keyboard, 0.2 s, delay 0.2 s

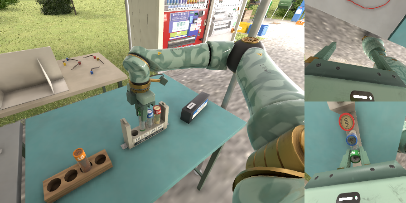R -41 371 396, -1 100 0, 58 0 -82, 26. L -494 176 -234, 0 100 0, 72 0 69, 110. Base. Head -44 38. Camera 499, 0 61 79, 100 0 0

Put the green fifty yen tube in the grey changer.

R> f5 x5
